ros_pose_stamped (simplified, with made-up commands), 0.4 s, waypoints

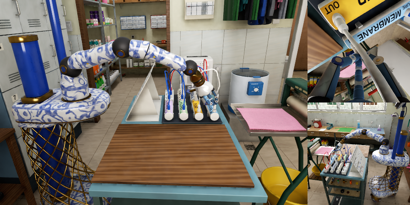R 811 -2 920, 54 25 -80, 64 51 58, 0, tips 0 -6 145, 10 3 148, -7 4 149. Base. Camera 592 -1059 1345, -9 92 -37, 100 8 -4
pose: {position: {x: 0.8111, y: -0.0023, z: 0.9199}, orientation: {x: 0.432, y: 0.846, z: 0.245, w: 0.194}}
gripper: {position: 0.0000}
thumb: {thumb_x: 0.0000, thumb_y: -0.0062, thumb_z: 0.1452}
index: {index_x: 0.0096, index_y: 0.0030, index_z: 0.1481}
middle: {middle_x: -0.0066, middle_y: 0.0036, middle_z: 0.1486}
base: {forward: 0.0000, left: 0.0000, turn_left: 0.000}

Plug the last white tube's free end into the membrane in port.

pose: {position: {x: 0.8095, y: -0.0017, z: 0.9054}, orientation: {x: 0.432, y: 0.847, z: 0.244, w: 0.192}}
thumb: {thumb_x: 0.0000, thumb_y: -0.0037, thumb_z: 0.1441}
index: {index_x: -0.0023, index_y: -0.0009, index_z: 0.1420}
middle: {middle_x: 0.0055, middle_y: -0.0033, middle_z: 0.1414}
base: {forward: 0.0000, left: -0.0001, turn_left: 0.000}
